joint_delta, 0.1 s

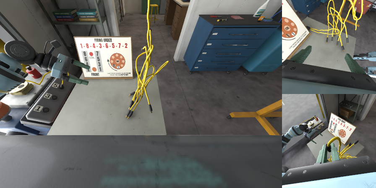R joints 137 29 -80 83 116 -68 5, 490 -21 1439, 38 66 -65, 86 -51 -1, 14. L joints 70 66 -49 99 116 -68 -50, 489 277 1100, 21 -74 -64, -96 -26 -1, 110. Torso joints 497. Base. Head 0 52. Camera 116 0 1414, 62 0 -79, 0 -100 0

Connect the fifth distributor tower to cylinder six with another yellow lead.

R510493505483503490496486 L499500500499499502498500 B500500500
